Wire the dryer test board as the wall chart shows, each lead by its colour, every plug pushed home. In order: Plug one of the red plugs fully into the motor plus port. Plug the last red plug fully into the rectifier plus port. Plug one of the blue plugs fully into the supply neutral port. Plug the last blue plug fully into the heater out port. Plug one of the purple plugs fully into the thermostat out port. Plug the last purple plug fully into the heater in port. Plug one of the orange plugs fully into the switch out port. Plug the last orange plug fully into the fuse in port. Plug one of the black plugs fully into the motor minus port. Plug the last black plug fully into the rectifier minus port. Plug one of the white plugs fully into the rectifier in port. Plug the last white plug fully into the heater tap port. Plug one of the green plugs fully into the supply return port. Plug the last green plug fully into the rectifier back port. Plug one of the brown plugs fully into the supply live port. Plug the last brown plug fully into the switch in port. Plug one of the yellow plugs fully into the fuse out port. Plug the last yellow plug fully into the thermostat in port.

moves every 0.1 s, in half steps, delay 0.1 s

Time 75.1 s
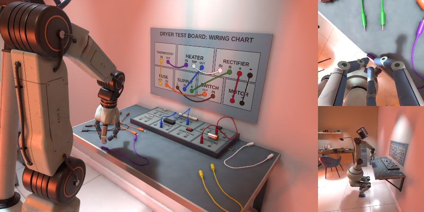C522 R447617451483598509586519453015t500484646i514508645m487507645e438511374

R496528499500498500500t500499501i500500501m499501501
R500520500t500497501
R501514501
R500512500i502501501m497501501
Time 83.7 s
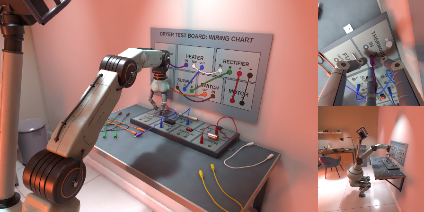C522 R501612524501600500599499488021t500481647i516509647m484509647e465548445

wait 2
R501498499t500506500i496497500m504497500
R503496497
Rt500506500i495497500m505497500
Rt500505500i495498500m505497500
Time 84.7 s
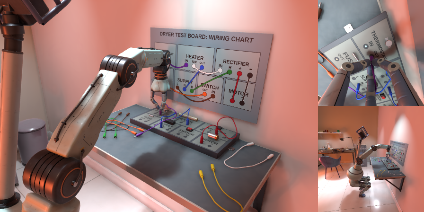C522 R501611524500600500599500488002t500492645i509504646m491504646e465548445

R500514500t500499500i498499499m502500499
R500520500499500501500t500505498i492496496m508496496
R500520500t500505498i493497497m507497497
R500522500m507497497
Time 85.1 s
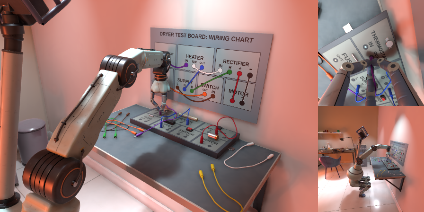C522 R501613524500600501599500488003t500491646i509504646m491504646e465548445

R499520499
R500522500
hold
R500520500m506498497
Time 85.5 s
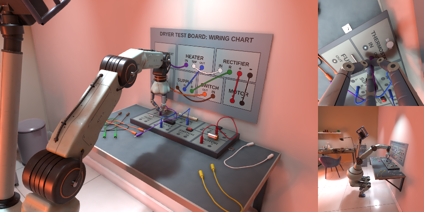C522 R501614524500600501599500488002t500492646i509504645m491504645e465548445

R499508499t500500499i497500498m503500498
R499498499t500494500i503503500m497503500
R500494500t500490501i506505501m493505501
R500492500t500490501i507506501m493505501
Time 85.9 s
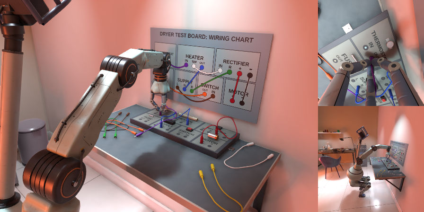C522 R501613524500600500599500488006t500489646i510505645m490505645e465548445

R500492500t500494501
R500494500i503502500
hold
hold
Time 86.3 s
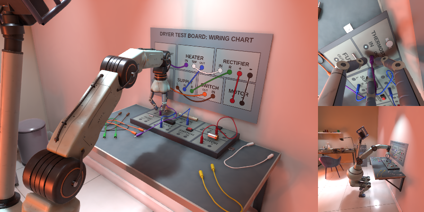C522 R501612524500600500599500488021t500481647i516510646m484509646e465549445

hold
R500496500
R500490500
R500474500
R500458497
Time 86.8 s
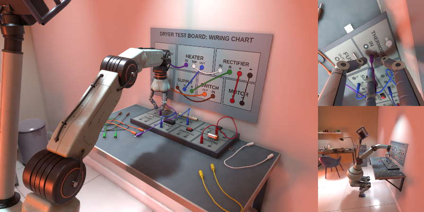C522 R501610524500600500599500488022t500481647i517510646m484509646e465549445

R495438485499494504500
R489428468497488511500
R480450443496480518500
R472482422496474524500
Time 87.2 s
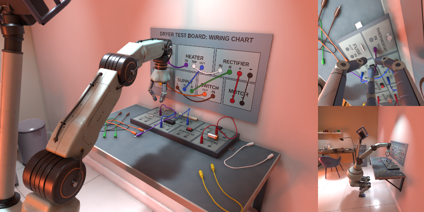C522 R500599520496600499600504492022t500481647i517510646m484509646e465546443

R466498408497472527500
R463506402495470528500
R466520402495470528500
R466534405495470528500
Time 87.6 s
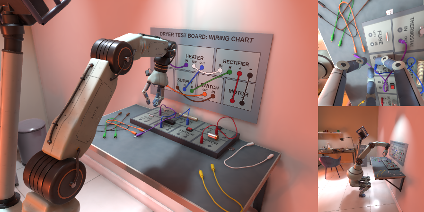C522 R493597501478597494597522513022t500481647i517510646m484509646e464533430

R470554422495470528500
R473568441495472526500
R483564465496482518500
R488548483497492509500
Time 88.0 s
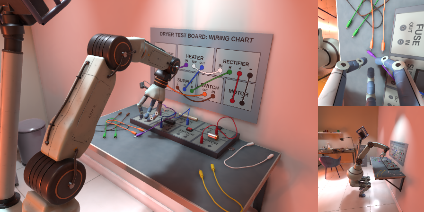C522 R485609483460590484584543533022t500481647i517510646m484509646e463529423

R493532493
R497518497
hold
R500502500500498500500
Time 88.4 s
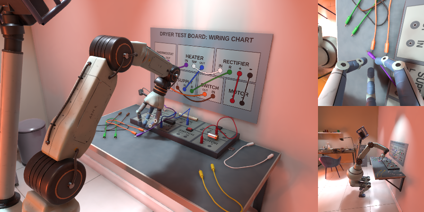C522 R484615481459589483582545535022t500481647i517510646m484509646e464530424

hold
R499500501500500500500
Rt500501500
R496502499501500496500t500504498i496498498m504498498
R493508496503500491500t500502500i498499501m501499501
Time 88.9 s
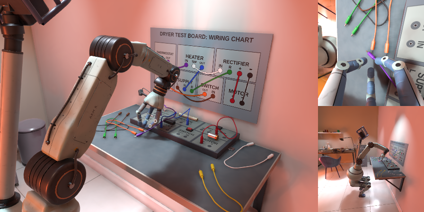C522 R484615482459589482582545535022t500481647i517510646m484509646e464530424

R487512493507498484500t500503499i497498499m503498499
R486512495511498477500t500505498i494496497m506496497
R484514493512498473500t500499500i500500501m500501500
R487518493511498474500t500498501m498501501
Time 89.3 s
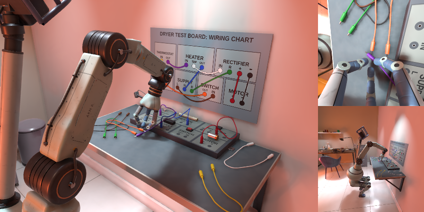C522 R482617481469594486586533538014t500485646i513508645m487507645e460526420

R489522495508498483500i503502502
R491524497505500491500
R496522499
R499516499
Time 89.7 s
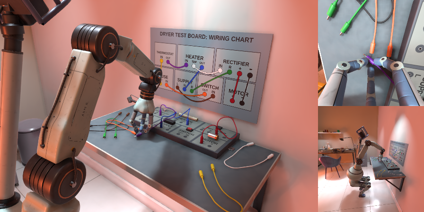C522 R479622480483598492589519540017t500483646i514508646m486508646e455522415

R499512499
R499510499
R499506499499500501500
R497506500497500503500
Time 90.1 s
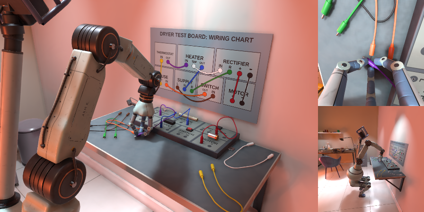C522 R479625479483598493590519540017t500484646i514508646m485508646e456522416

R496506499497500506500t500498501
R496506499497500506500
R499506499497500506500t500497501
Rt500496502
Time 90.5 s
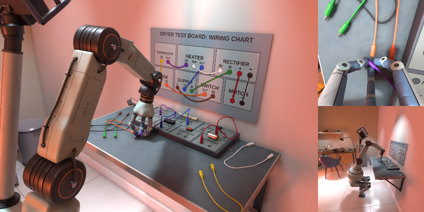C522 R478625479479597491589522540016t500485645i514508646m485508646e456523417

R499504499497500503500
R499504499497500503500i496498500m504498500
R500504500497500506500
R500504500496500507500t500500499
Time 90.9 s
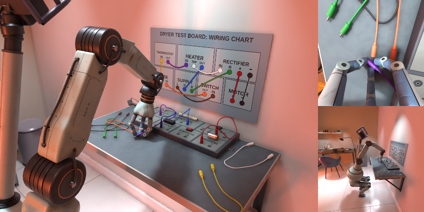C522 R478625479477597489588525539018t500482647i514508646m485508646e457524418

R499504499496500510500t500502499i499500500m501500500
R499504499495500511500t500506498i496498498m505498498
R499506499495500509500t500509497i492495495m509495495
Rt500509496i489494494m511494494
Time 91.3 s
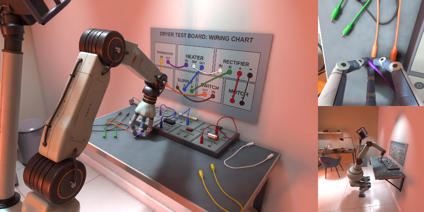C522 R478625479470595487586532539014t500483646i512507646m488507647e459526420

Rt500507497
hold
hold
R497498500
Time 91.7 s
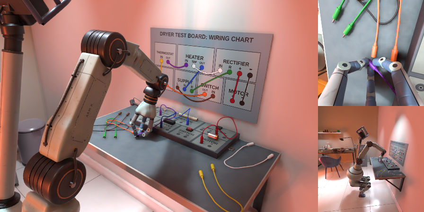C522 R478626479469594486586534538011t500486645i511506646m489506646e460526421

R499492499
R500476500
R503456503504496498500t500504498i489497495m511497494
R512432508517480494500
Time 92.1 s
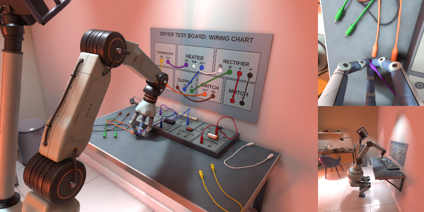C522 R478623479469594486586534538009t500487645i511505645m489505646e459526420

R520418514528464488500
R533420520536454485500
R545432528541450483500
R558446535545448482500m511497495
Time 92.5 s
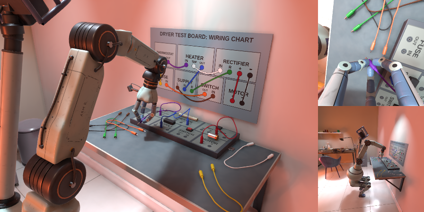C522 R482607482478598498576518562009t500488645i511506646m489505645e455520412

R565462539545448482500t500503499
R568478542543448480500i488497494m512498494
R569490543542450482500
R571496545543450483500m512497494
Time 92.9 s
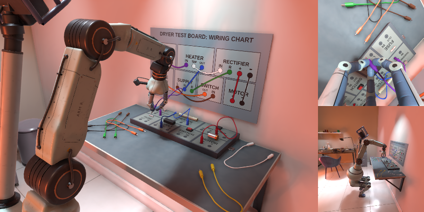C522 R496598491488596524545484588009t500488645i511506646m489506646e454519408

R572500543543450483500i488498494
R570506542542450482500m512497494
R566516541542452482500
R553538534541454483500t500502499
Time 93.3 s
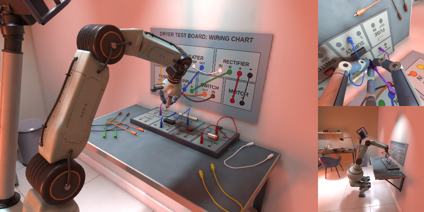C522 R512598502485586548507452588009t500488645i511506646m489506646e461523412

R539556523536458485500
R522558512525472488500m512498495
R509550503514486494500m512498494
R500532500
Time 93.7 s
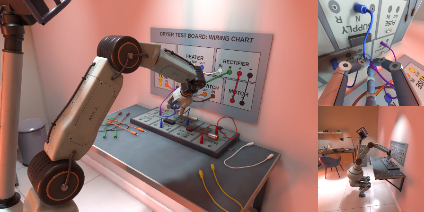C522 R521608508478574563478433571009t500488645i511506646m489506646e472530417

R500518500t500505498i490494495m510494495
hold
hold
hold
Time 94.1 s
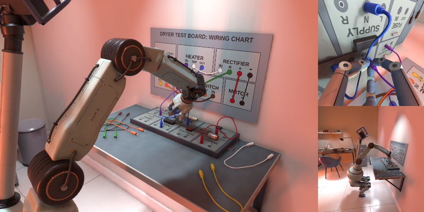C522 R521612508477573564476432569009t500488645i511506646m489506646e473531418

R499504499496500499500t500505498
R497506497490500499500
R499508499487500499500m511495494
R499508501489500500500i489495494
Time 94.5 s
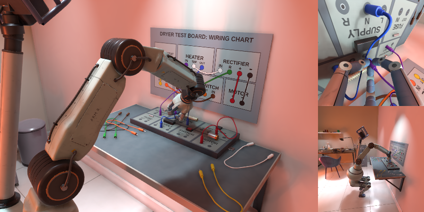C522 R520613507477575562475434571008t500488645i511505646m489505646e473531418

R499510504
R500508508497500500500
R500508506
R500508500
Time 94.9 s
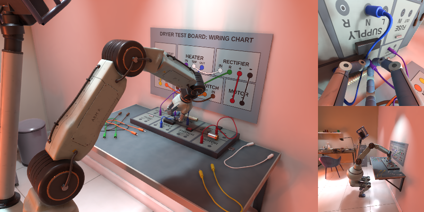C522 R520615508477578558475438575008t500488645i511505646m489505646e474533420

R500510497
R499512499
R500512500
R500510500
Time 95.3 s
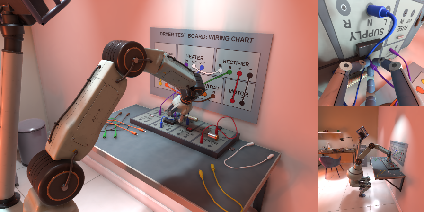C522 R520617508477578558475438575008t500489645i512505646m489505646e474533420

R500510500t500505498
hold
hold
hold
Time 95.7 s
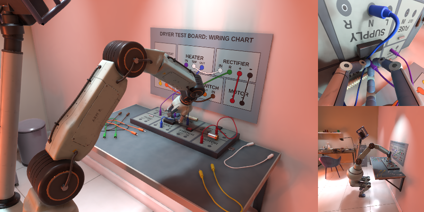C522 R520617508477578558475438574007t500490645i512505646m489506646e474533420

R500504500500500500500t500503498i490495495m509495495
R500502500499500499500t500498500i496499498m503498498
R499502501494500497500t500493501i502502500m497502500
R499502501487500496500t500492502i504504501m495503501
R497498503477500492500t500492503i505504501m495503501
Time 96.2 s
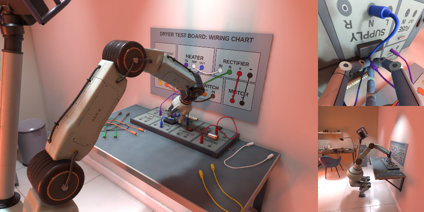C522 R520617508478579557475439575010t500488645i512506646m488506646e474533420

R499492504470500488500t500493503m496503501
R500490506466500487500t500493502i502501500m498501500
R499488504464500485500t500495501
R499486504464502485500i499500500
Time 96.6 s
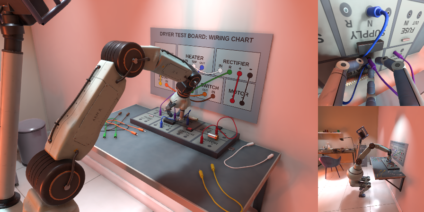C522 R520616508484591539471458586023t500480647i517510647m483510647e472534424

R499484504466502487500t500501500
R500484506466500487500t500503499
R500484506469500487500
R499488504476502491500
